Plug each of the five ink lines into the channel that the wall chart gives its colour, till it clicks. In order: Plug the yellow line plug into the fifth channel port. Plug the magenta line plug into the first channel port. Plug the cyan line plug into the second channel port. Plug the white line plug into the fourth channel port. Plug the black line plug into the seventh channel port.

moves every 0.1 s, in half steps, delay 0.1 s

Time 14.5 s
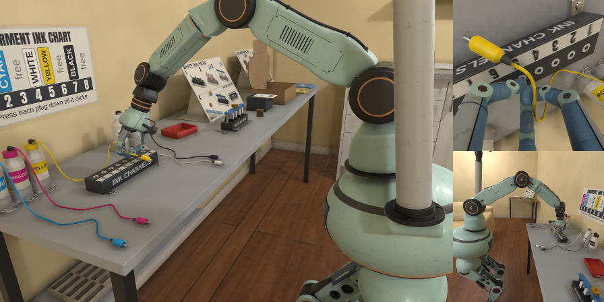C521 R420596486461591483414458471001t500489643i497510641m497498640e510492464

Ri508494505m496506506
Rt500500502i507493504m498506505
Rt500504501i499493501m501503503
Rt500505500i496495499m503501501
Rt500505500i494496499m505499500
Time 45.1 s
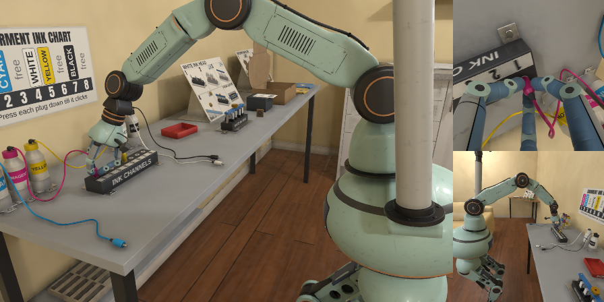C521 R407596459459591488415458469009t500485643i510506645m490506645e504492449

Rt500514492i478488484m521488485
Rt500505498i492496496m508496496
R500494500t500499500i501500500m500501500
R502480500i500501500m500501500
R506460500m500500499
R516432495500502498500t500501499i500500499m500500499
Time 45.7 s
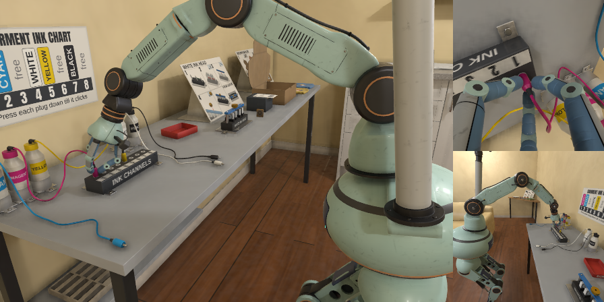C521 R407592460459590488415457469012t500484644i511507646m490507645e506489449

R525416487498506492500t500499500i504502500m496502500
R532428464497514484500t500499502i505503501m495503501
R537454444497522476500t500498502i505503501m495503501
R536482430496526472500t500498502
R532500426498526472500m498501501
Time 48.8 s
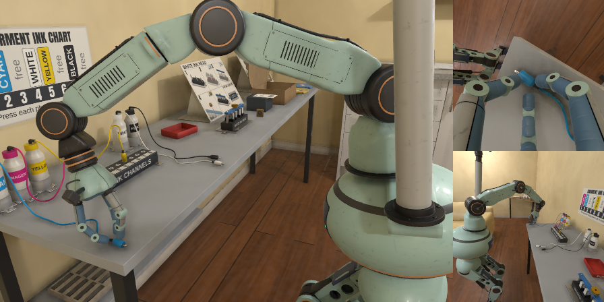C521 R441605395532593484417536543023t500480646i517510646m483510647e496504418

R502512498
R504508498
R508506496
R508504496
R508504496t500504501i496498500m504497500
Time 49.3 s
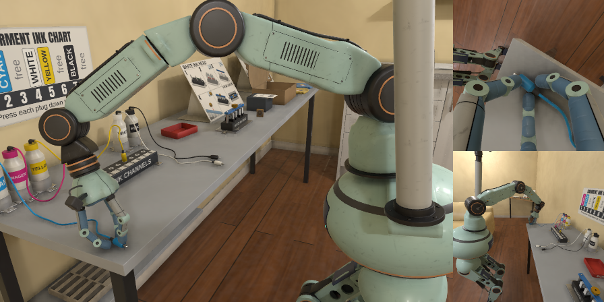C521 R442607394532593484417536543023t500481646i517510646m483510647e496504418

R506504498t500499501
R504504498i496498500m505497500
Ri496497500m505497500
Ri496497500m505497500
Rt500505498i495497497m505497497
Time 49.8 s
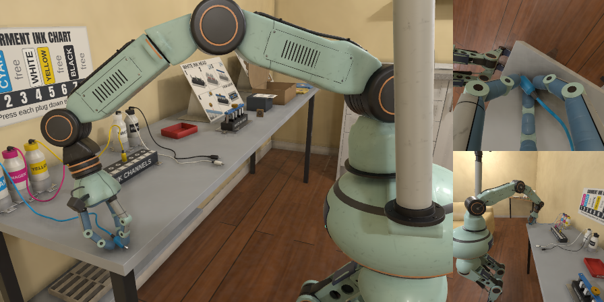C521 R443607394532593484417536543017t500479647i513507647m488506647e496503418

R500500500t500509496i492496495m508496495
R500498500t500511496i490495494m510495494
R500492500
R500486500t500509497i489494495m512494494
R500478500t500508497i488493494m513493493
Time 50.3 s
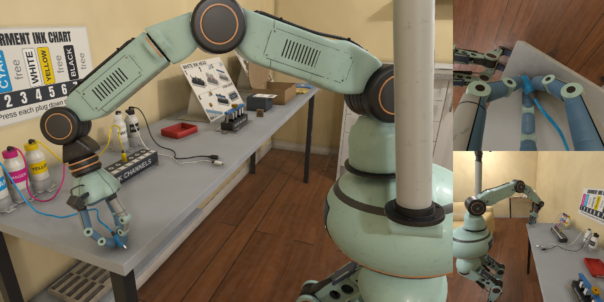C521 R443605394532593484417536543011t500484646i511507646m489506646e497502418

R500474500t500508496i487492492m514493492
R500474500t500509496i485492491
R500484500t500510496i484492491m515492491
Rt500511495i484492490m516492490
Rt500512494i483491489m518491489
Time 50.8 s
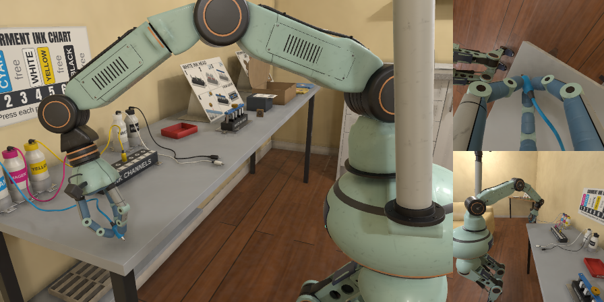C521 R443600394532593484417536543010t500484646i511506646m490505646e498499418

Ri482490489m519491488
Rt500513493i481490488m520491487
R500498502t500514493i480489487m521490486
R498488506500496502500
R495472514500492506500t500515492i478488485m522489485
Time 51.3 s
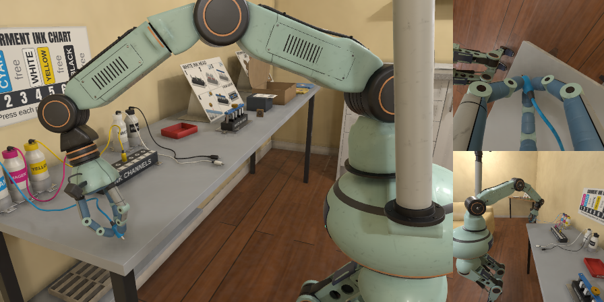C521 R442599394532594484416535542010t500485646i511506646m490505646e498499418

R486450531499484512500t500516492i477488484m523489484
R479434545499476516500t500517491i476487483m524488483
R473428558499472518500m525488482
R470432564501472518500t500518490i475486481m526487481
R464438570501472518500i474486481m527487480
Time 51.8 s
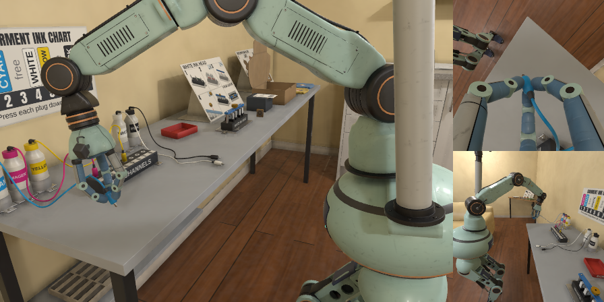C521 R436582408520597489405522522009t500485645i510506645m490505646e504488424

R462444574501472518500t500519489i473485480m528487479
R460448578499472518500t500520488i472485478m528486478
R461454580499472520500t500521488m529486477
R461462582501472520500i471484477m530485476
R459466585501472520500
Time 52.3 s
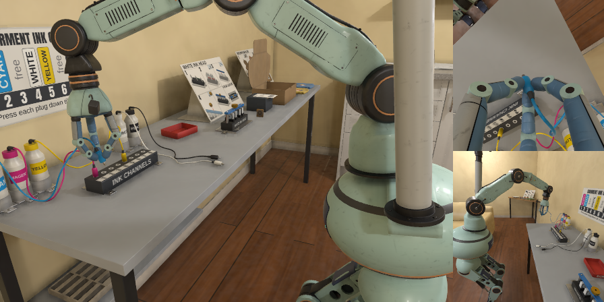C521 R425569430504600492400504495009t500485645i510506645m491505646e506484433

R459472587501472518500
R459480589499472518500
R459492591499472520500
R461506592501472520500
R465526586501472520500
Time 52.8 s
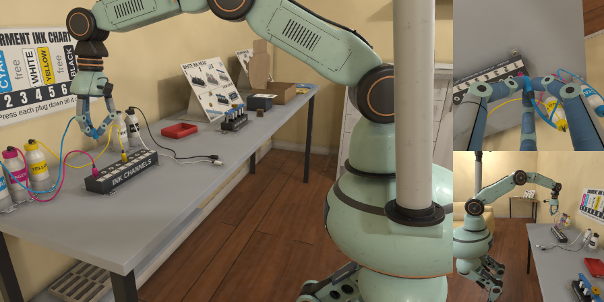C521 R413565454489599490406486468009t500485645i510506645m491505646e505489444

R472550578499472520500
R485572555499472520500
R496586534501474518500
R505582512501480514500
R508566500501488510500
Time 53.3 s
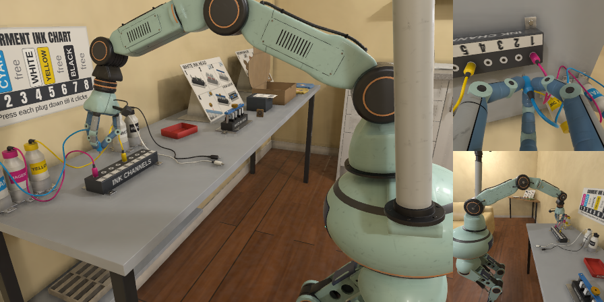C521 R409584467476596485420472447009t500485645i510506645m491505646e503496453

R508544496500494506500m530486476
R506528496
hold
hold
hold
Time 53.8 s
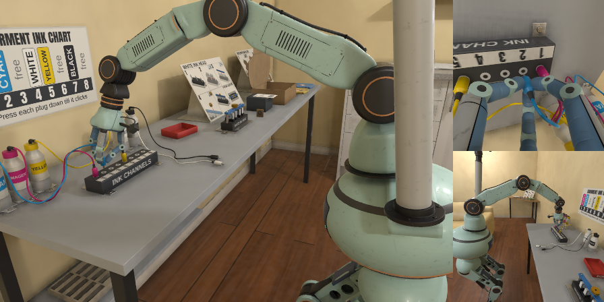C521 R410591467474595484422470445009t500485645i510506645m491505646e503496453

hold
R500504498498500502500
R502508498498500504500
R504510500498500506500i470485476m530487476
R502508500
R498508500500500502500
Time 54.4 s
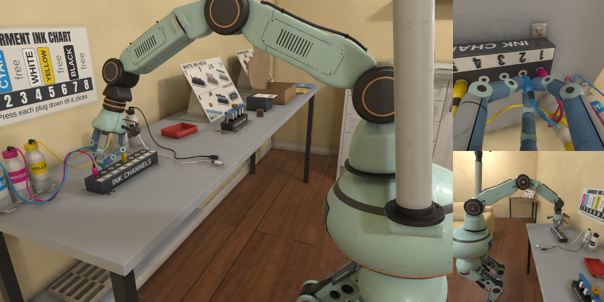C521 R411592466471594483423467445009t500486645i510507645m491506646e504495453

R496508500
R496506500
R496506500
R498506500
R500506500
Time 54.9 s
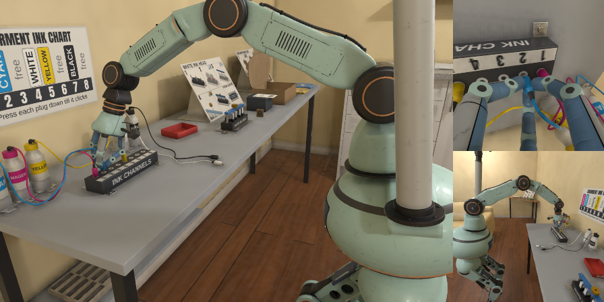C521 R410594466471594483423466445009t500486645i510507645m491506646e503496453

hold
hold
hold
R500508498
R498512498
R498514500
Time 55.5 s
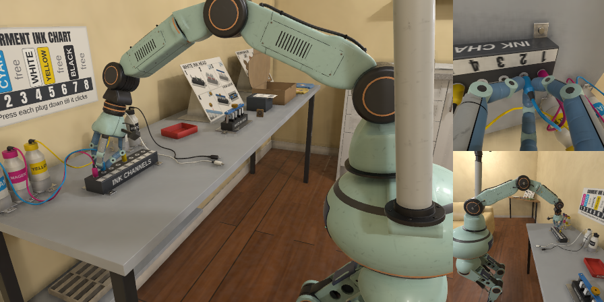C521 R410595466471594483423466445009t500486645i510507645m491506646e503497453

R498518498
R498520498
R498522498
R498524498t500518490m531486476
R498522498
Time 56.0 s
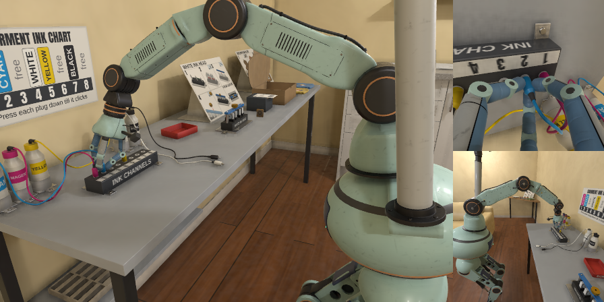C521 R410597466470594483424466445009t500486644i509508645m491507645e503498454

R498512498t500520488i473482478m528482477
R498506498
R498500498
R500496498
R500496498
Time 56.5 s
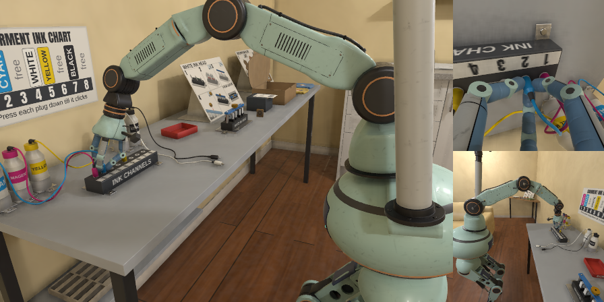C521 R410596466471594483423467445008t500486645i509508645m491506645e503497453

hold
hold
Rt500511494i485490490m515491490
Rt500501500i499500500m501500500
Rt500498500i502501500m498501500
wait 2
R500500500
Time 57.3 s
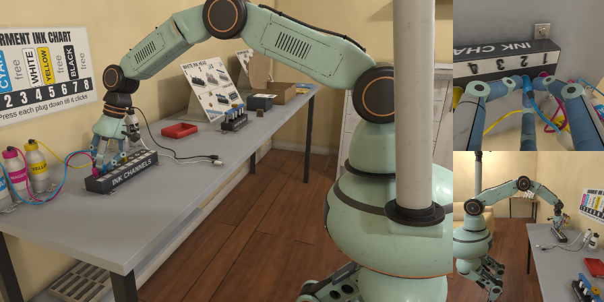C521 R410596466471594483423466445014t500482645i511508646m488507646e503497453

R502490502
R504472502m501500500
R512448505500502498500t500500499i501501500m500501500
R523422511500504496500t500499500i503502500m496503500
R541422516500512492500t500499501i504502500m495503500
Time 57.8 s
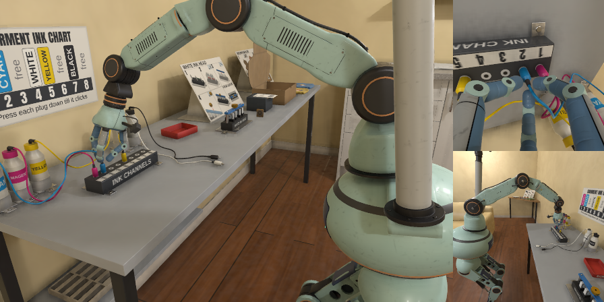C521 R413585467471594484422467446015t500483645i512509646m488507646e507490453

R562444524499522484500t500499502i504501501m495502501
R572470530499528480500t500499502i503500501
R576490532501530478500t500499501
R576502534501530478500t500499500
R576510536499530478500
